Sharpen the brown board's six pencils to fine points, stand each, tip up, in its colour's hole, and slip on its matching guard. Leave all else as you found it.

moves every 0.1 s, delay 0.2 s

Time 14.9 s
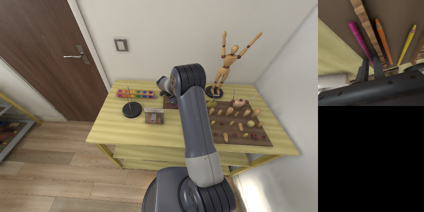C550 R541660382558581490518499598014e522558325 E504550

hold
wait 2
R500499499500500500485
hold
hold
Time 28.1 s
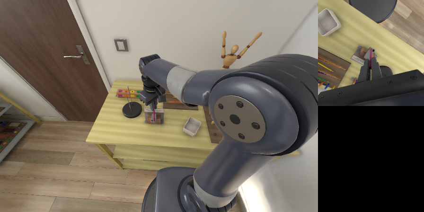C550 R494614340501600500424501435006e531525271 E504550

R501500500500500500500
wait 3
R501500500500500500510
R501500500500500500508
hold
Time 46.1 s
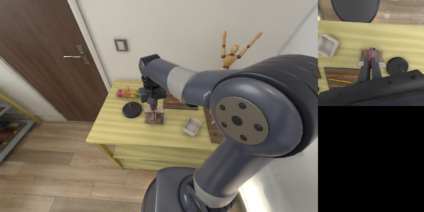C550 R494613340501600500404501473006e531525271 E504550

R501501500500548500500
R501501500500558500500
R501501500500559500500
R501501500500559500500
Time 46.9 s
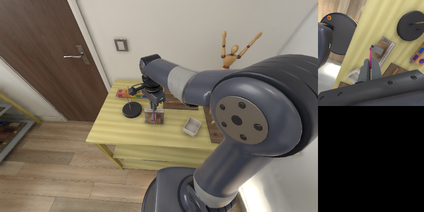C550 R494614340500600500455500589006e531525271 E504550

R501501500500560500500
R501501500500561500500
R501501499500560500500
R501501499500560500500
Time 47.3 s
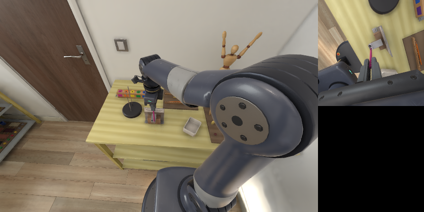C550 R494614340501600500551500586006e531525271 E504550

R501501499500559500500
R501501500500560500500
R501501500500559500500
R501501500500559500500
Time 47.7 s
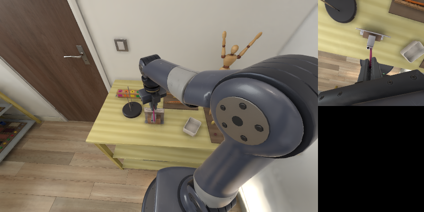C550 R494614340501600500597499523006e531525271 E504550

R501501499500559500500
R501501499501559500500
R501501499501560500500
R501501500500560500500
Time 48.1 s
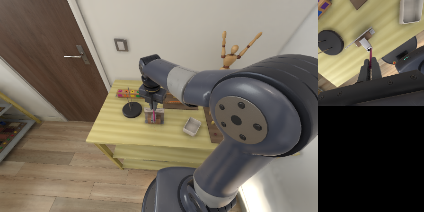C550 R494614340501600500579499439006e531525271 E504550

R501501500500560500500
R501501500500560500500
R501501499500559500500
R501501499500559500500
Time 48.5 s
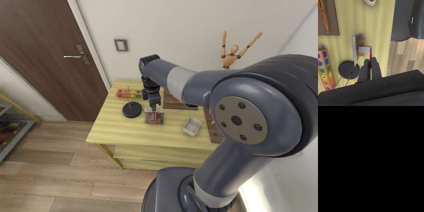C550 R494614340501600500501500400006e531525271 E504550

R501501499500556500500
R501501500500536500500
R501501500500512500500
hold
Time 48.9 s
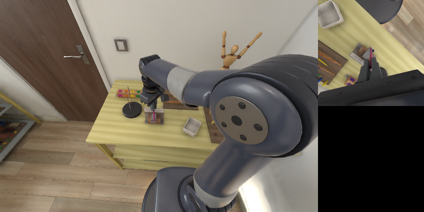C550 R494614340501600500427501431006e531525271 E504550

R501501499
R501501499500499500510
R501501499500499500508
hold
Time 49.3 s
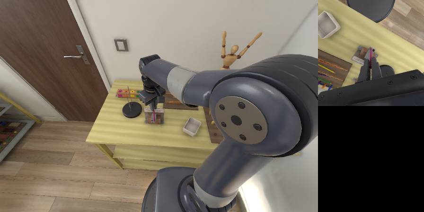C550 R494614340501600500424501435006e531525271 E504550

R501500500
R501500500500498500500
R501499500500480500500
R501498499500456500500
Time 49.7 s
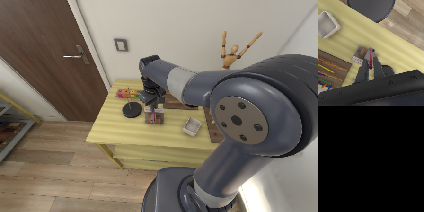C550 R494614340501600500425501434014e531525271 E504550

R501498499500444500500
R501499500500441500500
R501499500500441500500
R500499500500440500500
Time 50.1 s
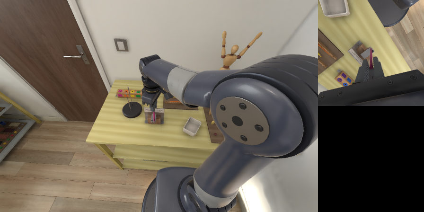C550 R494614340501600500490500400014e531525271 E504550

R500500499500439500500
R501500500500440500500
R501499500500441500500
R501499500500441499500
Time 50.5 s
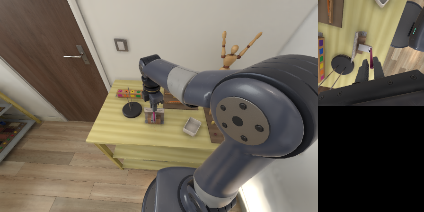C550 R494614340501600500565500424014e531525271 E504550

R501500499500440499500
R501500499499441500500
R501499500499441500500
R501499500500440500500
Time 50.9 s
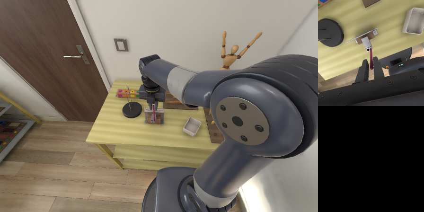C550 R494614340501600500600499502014e531525271 E504550

R500499500500440500500
R500500499500441500500
R501500499500439500500
R501499500500441500500
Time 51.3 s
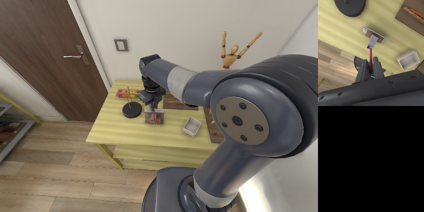C550 R494613340501600500560500580014e531525271 E504550

R501499500500441500500
R501500500500439500500
R501500499500440500500
R501499499500440500500
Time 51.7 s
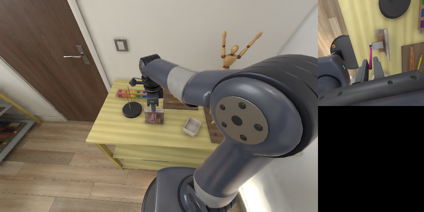C550 R494614340501600500465501594014e531525271 E504550

R501499500500440500500
R501499500500441500500
R501500500500440500500
R501499499500441500486
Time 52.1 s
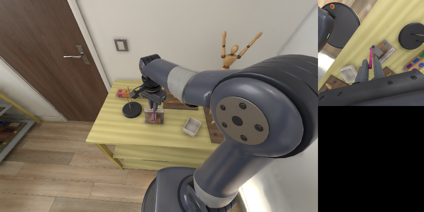C550 R494613340501600500405501531014e531525271 E504550

R501499499500461500500
R500500500500484500500
R501500500
R501500500500502500500
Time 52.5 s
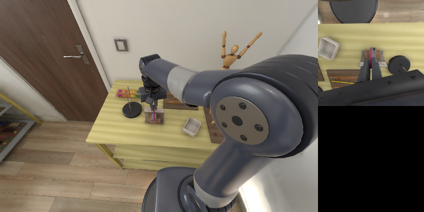C550 R494613340501600500404501473007e531525271 E504550

R501500500500521500500
R501501500500544500500
R501501499501556500500
R501501499501560500500
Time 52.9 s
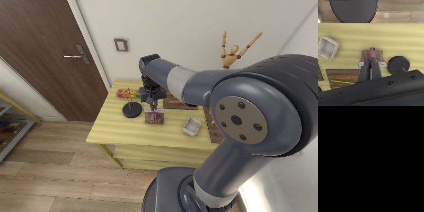C550 R494613340501600499400501494006e531525271 E504550

R501501500500559500500
R501501500500560500500
R501501500500559500500
R501501500500560500500
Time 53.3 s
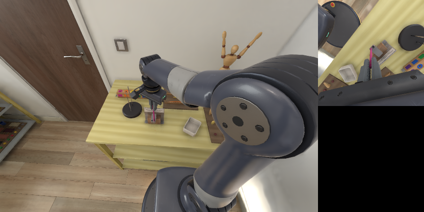C550 R494613340501600500432501574006e531525271 E504550

R501501500500560500500
R501501499500560500500
R501501499500561500500
R501501499500560500500
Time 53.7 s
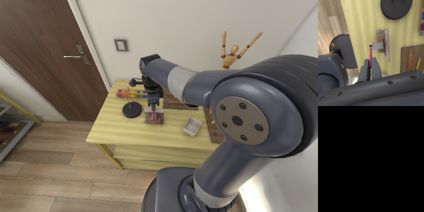C550 R494613340501600500515500599006e531525271 E504550

R501501500500560500500
R501501500500559500500
R501501500500559500500
R501501499500560500500
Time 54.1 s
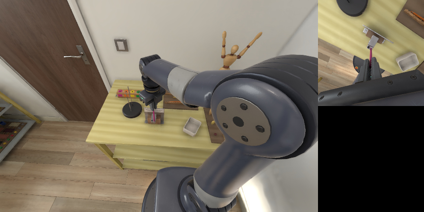C550 R494613340501600500587499549006e531525271 E504550

R501502499500561500500
R501501499500560500500
R501502500500560500500
R501502500500559500500
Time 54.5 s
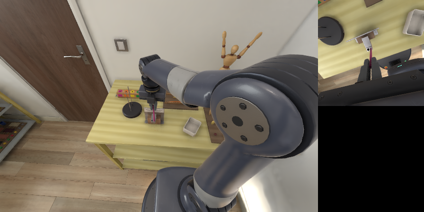C550 R494614340501600500592499462006e531525271 E504550

R501502500500560500500
R501502499500560500500
R501502499500560500500
R501502499500560500500
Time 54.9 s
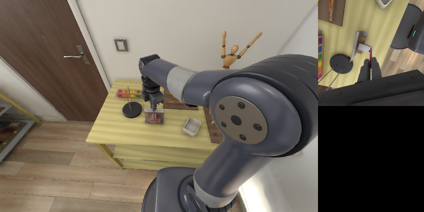C550 R494614340501600500529499404006e531525271 E504550

R501502499500560500500
R501502499500557500500
R501502500500539500500
R501502500500516500500
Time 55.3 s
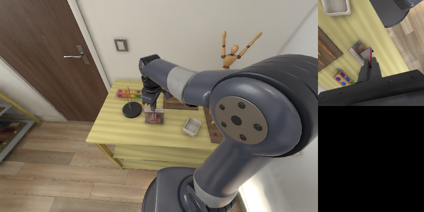C550 R494614340501600500435501424006e531525271 E504550

R501502499500504500500
hold
hold
R501500500500500500500
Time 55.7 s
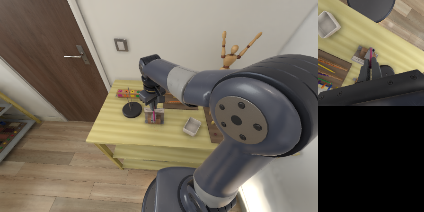C550 R494614340501600500424501435006e531525271 E504550

hold
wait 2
R501500500500500500510
R501500500500500500508
R500499499500500500511
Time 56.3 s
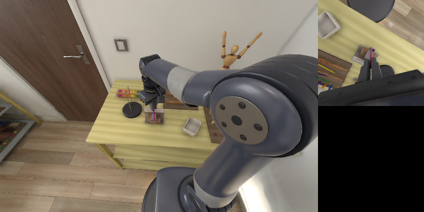C550 R494614340501600500424501435011e531525271 E504550

R500501499498496498500
R501504500495491495500
R501509500490483488500
R501512499486475481500
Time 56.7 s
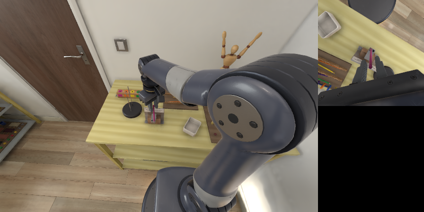C550 R494615340507600495430501429022e529526274 E504550

R501513499484470475500
R502513500486469473500
R503513500490469471500
R503512499493469470500
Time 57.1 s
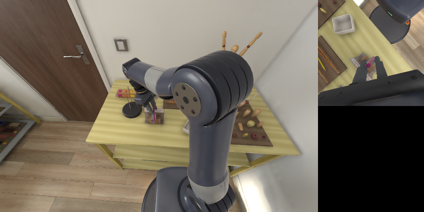C550 R495621341548587485469501405022e515533287 E504550

R503510499497470472500
R503510501500471473500
R503509501503472474500
R503509501506474475500
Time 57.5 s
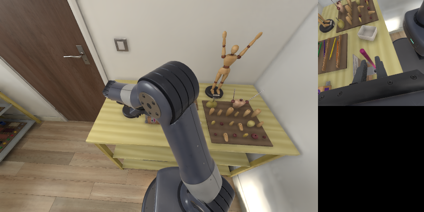C550 R495625341579561508509501400022e500540290 E504550

R503508502508474477500
R502508503510474478493
R501506502512475480500
R501506502513477482500
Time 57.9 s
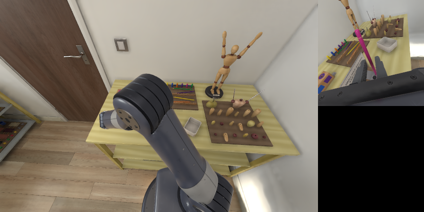C550 R496629342583523550551501414015e489545287 E504550

R501505502511481486500
R501503501508487491500
R501501501505493496500
hold
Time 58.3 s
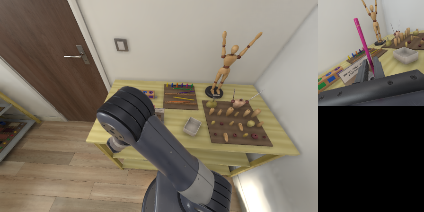C550 R496631343570500571571500430015e481551286 E504550

hold
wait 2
R501500499500500500485
hold
hold
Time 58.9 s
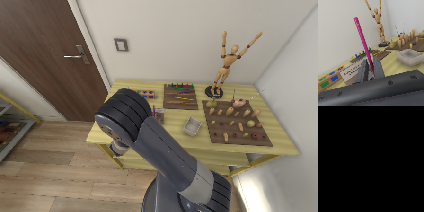C550 R496631343569499572572501431015e481552286 E504550

hold
hold
hold
hold
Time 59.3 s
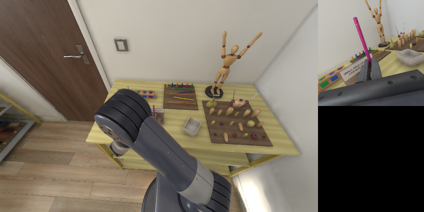C550 R496631343569499572572500431006e481552286 E504550

hold
R501495500
R501490500
R501483500
R501475500
R498465503498499498500
R493459508495498495500
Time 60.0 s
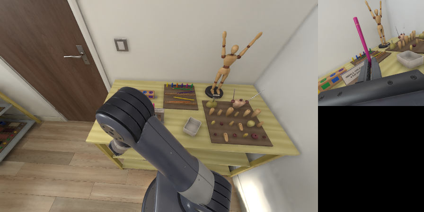C550 R496625343569499572572501431006e485547284 E504550

R486459517488496489500
R479463525481494483500
R475471528477492477500
R474476529475489473500
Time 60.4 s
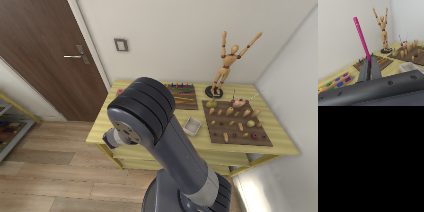C550 R491608348566502575574482435006e496538280 E504550

R472480531474487470500
R471482532474486468500
R470485533476486467500
R469487534478485465500
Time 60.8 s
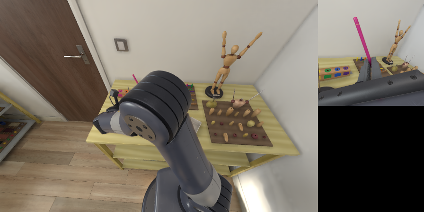C550 R479598362556507583564433462006e499537281 E504550

R468490535480484463500
R467491536481483461500
R466493537484483460500
R464495539485483457500
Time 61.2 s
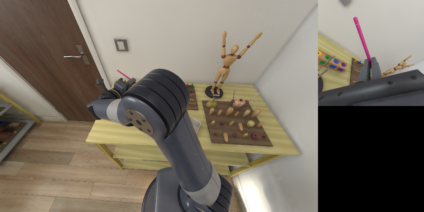C550 R466593377542510590523403501006e497539285 E504550

R462498540488482454500
R463503540490482454500
R463509539493483453500
R464516538496483451500
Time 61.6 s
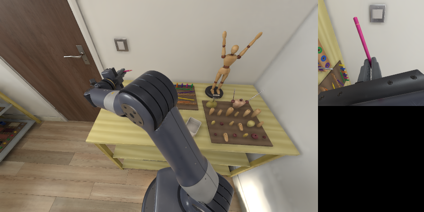C550 R450591395525509596456412520006e492546293 E504550

R466526535499484451500
R471535530502486454500
R478545521503489463500
R487550513503493472500
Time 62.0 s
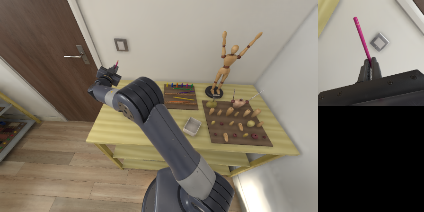C550 R435599411508503600406466508006e485560304 E504550

R493547506502496483500
R498537502501498494500
R500522499500499499500
R501512499
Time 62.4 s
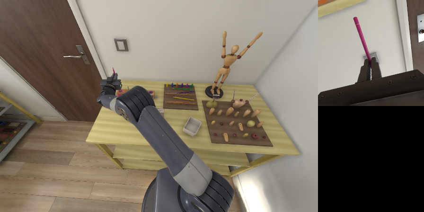C550 R429620417499499600400501499006e480572310 E504550

R501504499
hold
hold
hold
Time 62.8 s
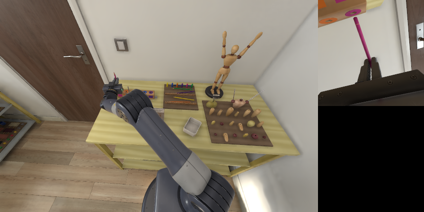C550 R429624417498500600400501498006e480574311 E504550

hold
hold
R501498498
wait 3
R501500500
R501502500501500500500
R501504500
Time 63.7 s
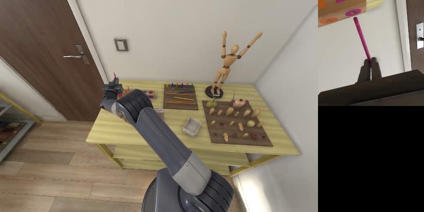C550 R429624416498500600400501498006e480574311 E504550

R501505500
R501505499
R501505499
R501504499
